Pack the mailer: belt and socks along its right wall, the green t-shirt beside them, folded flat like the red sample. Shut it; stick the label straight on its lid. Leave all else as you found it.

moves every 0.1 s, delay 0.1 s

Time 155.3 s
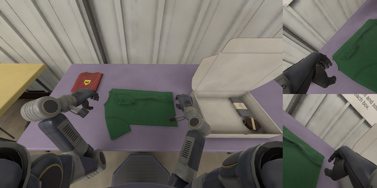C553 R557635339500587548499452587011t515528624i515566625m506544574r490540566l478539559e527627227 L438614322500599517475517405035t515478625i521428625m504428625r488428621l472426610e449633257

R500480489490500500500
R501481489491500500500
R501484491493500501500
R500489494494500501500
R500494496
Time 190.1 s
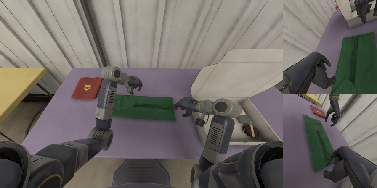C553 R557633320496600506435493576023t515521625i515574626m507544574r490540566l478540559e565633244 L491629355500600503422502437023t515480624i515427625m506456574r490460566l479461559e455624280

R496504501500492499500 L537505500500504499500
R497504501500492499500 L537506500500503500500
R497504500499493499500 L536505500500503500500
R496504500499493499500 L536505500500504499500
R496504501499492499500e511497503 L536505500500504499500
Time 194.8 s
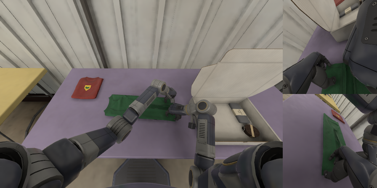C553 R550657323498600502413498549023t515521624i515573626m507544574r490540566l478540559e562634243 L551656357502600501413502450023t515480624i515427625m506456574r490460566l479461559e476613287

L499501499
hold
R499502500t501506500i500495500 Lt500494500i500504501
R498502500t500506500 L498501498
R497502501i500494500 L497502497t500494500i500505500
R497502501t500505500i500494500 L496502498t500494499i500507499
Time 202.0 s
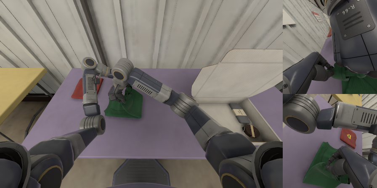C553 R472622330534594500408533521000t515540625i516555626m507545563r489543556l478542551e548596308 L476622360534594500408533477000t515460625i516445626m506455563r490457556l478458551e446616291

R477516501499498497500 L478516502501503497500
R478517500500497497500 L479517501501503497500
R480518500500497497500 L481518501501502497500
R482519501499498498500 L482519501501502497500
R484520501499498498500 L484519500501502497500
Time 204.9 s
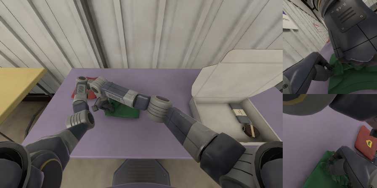C553 R451651331548588500413548508000t515540625i516555626m507545563r489543556l478542551e520592301 L455651362549587500413549490000t515460625i516445626m506455563r490457556l478458551e433611294

R501502499500500499500 L501502499
hold
hold
hold
hold
R500499499500500503500 L501499499500500503500
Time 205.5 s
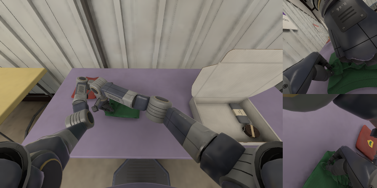C553 R451652331549587500413549508000t515540625i516555626m507545563r489543556l478542551e519592301 L454652363549587500413549491000t515460625i516445626m506455563r490457556l478458551e433611294

R499498499500500506500t505534482i507467481m500500502r500499501l500500501 L500498499500500505500t505467482i508536480m500500502r500500501l501501501
R499498499500500507500t502512494i502488494m500499505r500498504l500499503 L499497499500500506500t502489494i502514493m500501506r500502506l501502503
R498498499500500506500t500492499i499508499m499499509r500498508l500499505 L499497499500500506500t500509499i499493498m500501510r500502505l501503506
Rt501488500i499513500m500499505r500499505l501498507 Lt501513500i499487499r500502508l500501505
R500498499500500501500t501486500i499514500e502497503 Lt501514500i499486499m500500506l500501503
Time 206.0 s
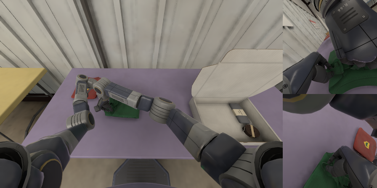C553 R449651331541591500409541508000t515537624i516556624m506544569r490541561l478540555e523595301 L453651363541591500409541491000t515463624i516444625m506456571r490459561l479461555e434612293

R501499499t500491501i499509501m500500502r500500502l501499503 L500499499m500500502r500500504l500500502
Rt500497500i500502500 Lt500503500i500498500l500500502
Rt500501500i500499500r500500502l501500501 Lt500499501r500500501
Rm500500502r500500502 Ll500500502
Rm500500502 Lt500499500
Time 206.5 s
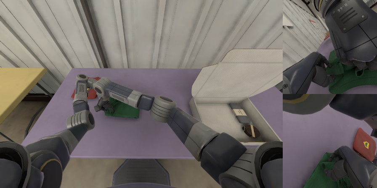C553 R449651331540591500409540508014t515527624i515567625m506544572r490541564l479539559e524594302 L453651363541591500409541491014t515474624i515433625m506456574r490460566l478461559e434612293

R500499499500500501500i500501500 L500499499500499501500
R499499498500500503500t500506499i500495499l500500499 L499499499500499504500
R498500498500500506500t501511498i501490498m500500497r500500497l500500497 L498500499500500506500
R497500499500500509500t501515496i502486496 L497500499500500509500
R496500499500500511500t500510497i501491497m500500497 L496500500500500511500
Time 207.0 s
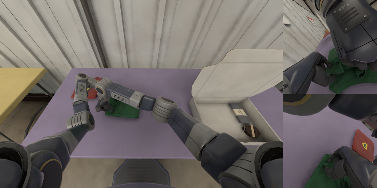C553 R448651331534594500406534508003t516534623i516561624m506544572r490541564l479539558e526595302 L452651363535594500407535490013t515473624i515433625m506456574r490460566l478461560e434612293

R495501498500500512500t500502500i500498500m500500497r500500497l501501498 L495501500500500512500
R495501498500500512500t499487503i498511503m500500503r500500502l500500502 L495501500501500512500
R495501498501500511500i498511503m500500502r500500502l500499502 L495500500500500511500
R494501498501500510500m500501503r500500502 L493500500500500511500
R491500499500500509500m500500502r500500502l500500502 L490500500500500509500
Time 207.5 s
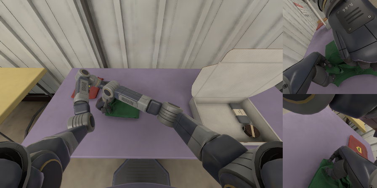C553 R443652330514599500401514508009t515530624i515564625m507543572r490540564l478539558e533603300 L448652363513599500401513490013t515473624i515433625m506456574r490460566l478461560e434613292

R489500499500500508500r500500502 L489500500500500507500
R488501498500500507500 L488500501500500507500
R487501498500500506500 L487500501500500507500
R487500498500500507500 L487500500500500507500
R489499498500500507500 L488499500500500506500
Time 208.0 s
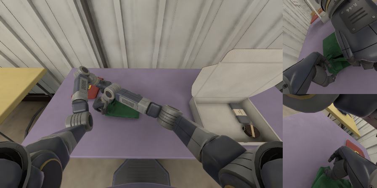C553 R436653330500600500400500508012t515528624i515566625m507543574r490540566l478539560e533605298 L440653364499600500400499490013t515473624i515433625m506456574r490460566l478461560e432612293

R491496498500500505500 L490495500501500505500
R493492499500500503500 L492491499
R495488499 L495488499500500501500
R497486498 L496486499
R498485498 L496485499
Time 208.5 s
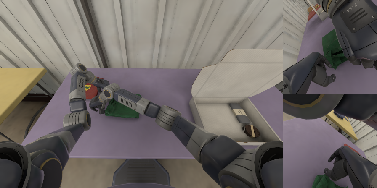C553 R431649330493600499401493508012t515528624i515566625m507543574r490541566l478539560e531605298 L435649364493600500401493490013t515473624i515433625m506456574r490460566l478461560e431610293

R498485499 L497486499
R499488499 L498489499
R500493499 L499492499
hold
R501498499
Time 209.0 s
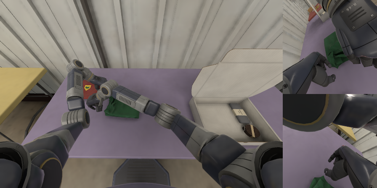C553 R430644330493600499401493508012t515528624i515566625m507543574r490541566l478539560e530603299 L433643364493600500401493490013t515473624i515433625m506456574r490460566l478461560e429609295

hold
hold
R507495497501502500500 L500497498
R514490495501504499500 L499494498
R521484494500506498500e519504503 L498491497
R526480492499508498500e521504503 L497489497500500499500
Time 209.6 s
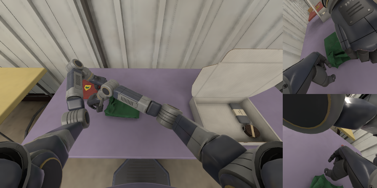C553 R433642329494600501401494511012t515528624i515566625m507543574r490541566l478539560e533605299 L433643364493600500401493490013t515473624i515433625m506456574r490460566l478461560e429608295

R529478491499509498500 L496489497
R529479491500509497500 L496489497500500499500
R529481492500509497500 L496488497500500499500
R530483492500509497500 L495488497500500499500
R531486492500509498500 L496489496500501499500
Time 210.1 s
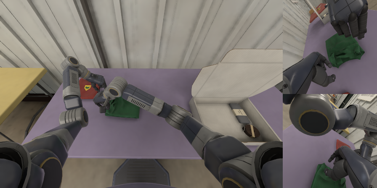C553 R448631325498600501404498528012t515528624i515566625m507543574r490541566l478539560e544608299 L430637363495600500401495490013t515473624i515433625m506456574r490460566l478461560e427607296

R533489491500510499500 L496489497500501499500
R535492491501510500500 L496489497500500499500
R535495492502509500500e522512488 L496490496
R535497492501509500500 L496490495500500499500
R536497492501509500500 L495490495500500498500
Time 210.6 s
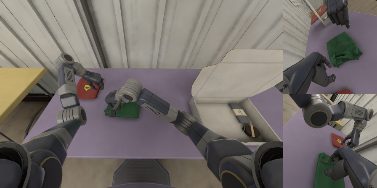C553 R466625321499600503411497545012t515528624i515566625m507543574r490541566l478539560e555615294 L427632362497600500400497491013t515473624i515433625m506456574r490460566l478461560e426605296

R536497492501509500500 L495491495
R536498492502509500500 L495491495
R536498492502510500500 L495491495500499500500e491498498
R536497492501510500500 L495492494500498500500e487499495
R535497492501509499500 L494492494500497500500e487499494
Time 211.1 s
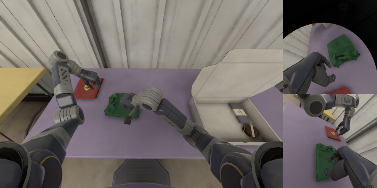C553 R486624318498600506421495560012t515528624i515566625m507543574r490541566l478539560e565623281 L424627359499600500400499490013t515473624i515433625m506456574r490460566l478461560e423604296

R535497492501509499500 L494492494500497500500e488498494
R535498492501509500500 L494493493500498500500e488499494
R536498492502509500500 L494494492500498500500e489500493
R536497492502510500500 L493494492500497500500e489500493
R534497492501509500500 L493494492e490499493
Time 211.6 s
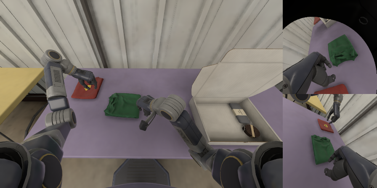C553 R505622314499600509433492574012t515528624i515566625m507543574r490541566l478539560e569630264 L421623356499600500401499485013t515473624i515433625m506456574r490460566l478461560e416604292

R528498494501507500500 L495496493500498500500e492500494
R520499496501505500500 L497497495e495500496
R511500497 Le497500498
R504500499500501499500
hold
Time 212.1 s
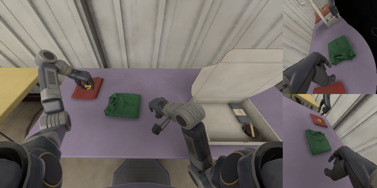C553 R518621312499599511442490581012t515528624i515566625m507543574r490541566l478539560e564633249 L418621354499600500402499482013t515473624i515433625m506456574r490460566l478461560e412604289

hold
hold
hold
R500500498
hold
hold
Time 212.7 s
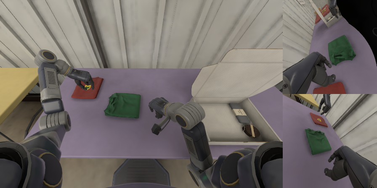C553 R518621312500599511442491581012t515528624i515566625m507543574r490541566l478539560e565633250 L418621354499600500402499482013t515473624i515433625m506456574r490460566l478461560e412604289

hold
R496501504t500491500i500509500 L498498496501497499500
R490502509501500501500t500482500i500518500 L496498492501495499500e496505491
R484504515501501502500t500478500i500522500 L494499489502492500500e492507485
R480505519501501502500 L492498487502490500500e490509480
R479504521502501502500 L491498485502490499500e490510479
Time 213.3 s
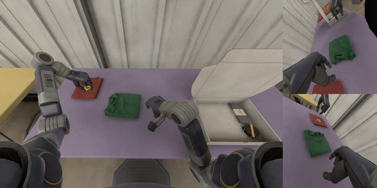C553 R514623316499599511443490581035t515513624i515582625m507543574r490541566l478539560e567632254 L416621351500600502403500475013t515473624i515433625m506456574r490460566l478461560e410607285

R479504521502501502500 L491498485503490499500e491509479
R478504521502501503500 L492498485502490499500e492508478
R478504521502501503500 L492497486502489499500e492507479
R479505521502501502500 L492498486502489499500e493507478
R479505521502501502500 L491498485503490499500e494507478
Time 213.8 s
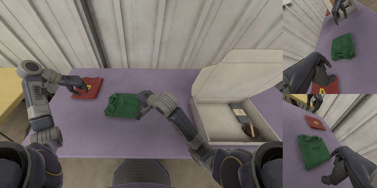C553 R501626328495599514445486582047t515504624i515589625m507543574r490541566l478539560e569628268 L411620344500600506410503456013t515473624i515433625m506456574r490460566l478461560e406612273

R479504521502501503500 L492497485503490499500e496507479
R478504520502501503500 L492498485502490499500e500508482
R479504520502501502500 L492498486502490499500e504508484
R479504521502501502500 L492498486502489499500e506509486
R479504521502501502500 L493498485502489499500
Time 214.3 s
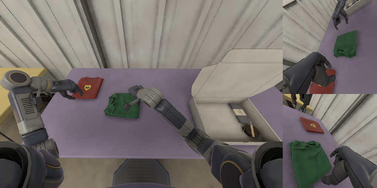C553 R489628340492598517447482583047t515504624i515589625m507543574r490541566l478539560e566624279 L407620336501599511421507440013t515473624i515433625m506456574r490460566l478461560e405616262

R479504521502502502500 L495498483502490499500
R479504521503502503500 L498497482503490499500
R479505521 L500497481503490498500
R479505520502501502500 L502497479503490498500
R479505519502501503500 L504498478502490498500
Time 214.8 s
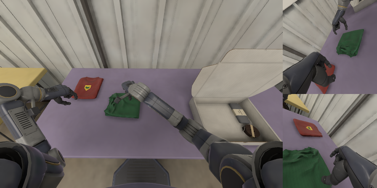C553 R476631353489597520450477583047t515504624i515589625m507543574r490541566l478539560e560619289 L404618327501599516435513425013t515473624i515433625m506456574r490460566l478461560e411623254

R480509517 L505498478502490498500
R481514514 L505497478503490498500
R481518511501500501500e488494507 L505497478503490498500
R482522508e488495505 L505498478502490498500
R484525506 L506498478502490498500
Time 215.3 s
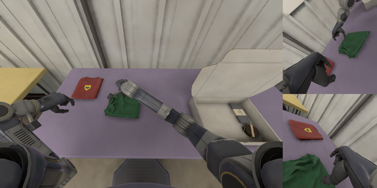C553 R464638362487597522451475583047t515504624i515589625m507543574r490541566l478539560e552615294 L406617316500598522451519415013t515473624i515433625m506456574r490460566l478461560e423629246

R487526504 L505497479503491498500
R492521502 L504498483502492498500
R497515500 L503498488501494499500
R499508499 L502499493
hold
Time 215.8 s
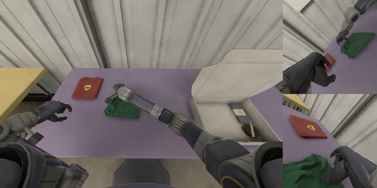C553 R457650364487597522451474583047t515504624i515589625m507543574r490541566l478539560e547614294 L408616306500597526467525409013t515473624i515433625m506456574r490460566l478461560e434633243

hold
R501499499
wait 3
R502499500
hold
hold
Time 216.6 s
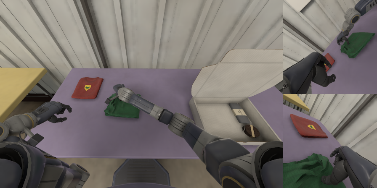C553 R457651364487597522451474583047t515504624i515589625m507543574r490541566l478539560e547615294 L408617306500597526467524409013t515473624i515433625m506456574r490460566l478461560e434633243

hold
R500499499
hold
R498499499
R495499500
R490500500 L501499499
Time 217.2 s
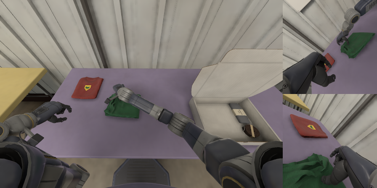C553 R457651364487597522451474583047t515504624i515589625m507543574r490541566l478539560e546614294 L408617306500597526467524409013t515473624i515433625m506456574r490460566l478461560e434633243

R487501500
R485500500501501500500
R485499500
R486499500500500500500
R486499501
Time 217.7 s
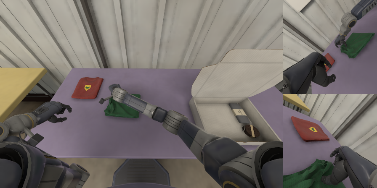C553 R449651365487597523452474584047t515504624i515589625m507543574r490541566l478539560e540612295 L408617306500597526467524409013t515473624i515433625m506456574r490460566l478461560e434633243

R486500500
R485499500
R485499500
R485498500
R486499499
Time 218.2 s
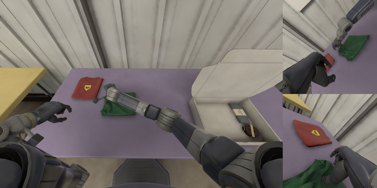C553 R440652365487597522451474583047t515504624i515589625m507543574r490541566l478539560e532607297 L408617306500597526467524409013t515473624i515433625m506456574r490460566l478461560e434633243

R486499500
R486499500
R486497499
R489494499
R492489499
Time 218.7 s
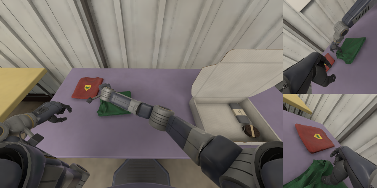C553 R432651365487597522451474583047t515504624i515589625m507543574r490541566l478539560e523602296 L408617306500597526467524409013t515473624i515433625m506456574r490460566l478461560e434633243

R493486499
R494486499
R496489499
R497491500
R499494499
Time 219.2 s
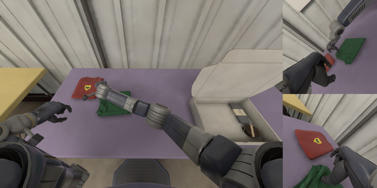C553 R428645365487597522451474583047t515504624i515589625m507543574r490541566l478539560e519598297 L408617306500597526467524409013t515473624i515433625m506456574r490460566l478461560e435633243

hold
hold
hold
hold
R507495497499503500500e505500504
R513491493498505499500
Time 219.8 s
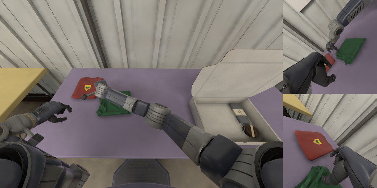C553 R428644365487597522452474584047t515504624i515589625m507543574r490541566l478539560e519598297 L408617306500597526467524409013t515473624i515433625m506456574r490460566l478461560e435633243

R520486489497508498500
R525482487495510498500
R527480486495511498500
R528482486495512498500
R529484486495512498500
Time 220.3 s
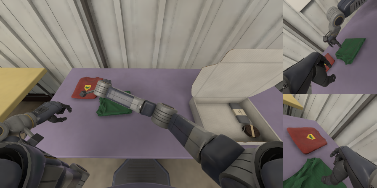C553 R439636360493598518465481592047t515504624i515589625m507543574r490541566l478539560e526601299 L408616306500597526467524409013t515473624i515433625m506456574r490460566l478461560e434633243

R530487487496512499500
R532490487497512499500
R534492488497512499500
R534494488497512500500e514507499
R534495488496512500500
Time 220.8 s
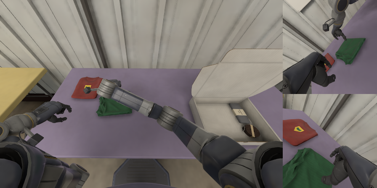C553 R456630353498599512486488598047t515504624i515589625m507543574r490541566l478539560e533606298 L408616306500597526467524409013t515473624i515433625m506456574r490460566l478461560e434633243

R534495488496512499500
R534495488497513499500
R534495489497513500500
R533496489497512500500
R528496491498509499500
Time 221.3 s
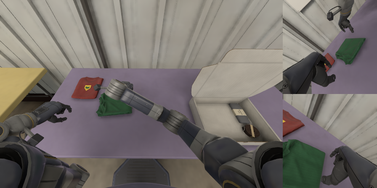C553 R476627346499600506512494599047t515504624i515589625m507543574r490541566l478539560e540611296 L408617306500597526467524409013t515473624i515433625m506456574r490460566l478461560e434633243

R519497493498507499500
R510498496
hold
R501500499
R501500499
hold
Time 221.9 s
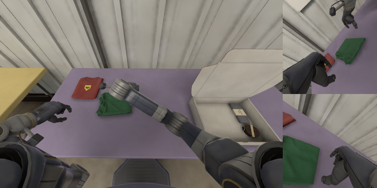C553 R483627344501600503520497598047t515504624i515589625m507543574r490541566l478539560e543613294 L408617306500597526467524409013t515473624i515433625m506456574r490460566l478461560e434633243

Rt500498500i501503500m499500504r500499501
Rt500493501i502508501m499503521r500497512l501499504
Rt500488500i504510501m498525543r499508538l501500525
Rt500487499i505510500m498549545r497544554l497523546
Rt500490498i504508498m499558529r498562543l493554542
Rr499553519l492561519
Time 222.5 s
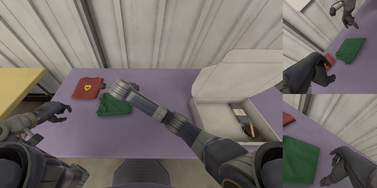C553 R483627344501600503520497598074t515493624i519600626m504564616r489547604l479539586e543613294 L408617306500597526467524409013t515473624i515433625m506456574r490460566l478461560e434633243

Rm500520501r500525501l495544497
Rr500514498l500515494
Rm500503500l500508496
R497502501
R493506502
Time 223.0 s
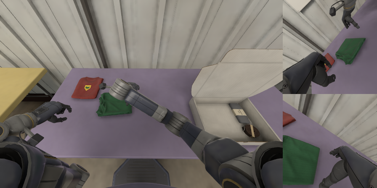C553 R483627344501600503520497598096t515487623i521601626m504606626r488605622l473599605e543613294 L408617306500597526467524409013t515473624i515433625m506456574r490460566l478461560e434633243

R489510503500499500500
R485512505500498501500
R484513505500498501500
R484514505500498500500
R484514505499498500500
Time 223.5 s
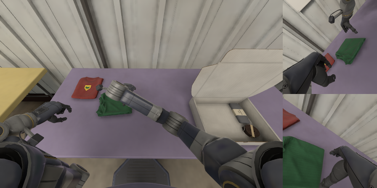C553 R476632347500600503518497598096t515487623i521601626m504606626r488607622l472604602e540613294 L408617306500597526467524409013t515473624i515433625m506456574r490460566l478461560e434633243

R484514505499498501500
R485514504500498501500
R487515503500498501500
R489517503e495497501
R490519503500499500500
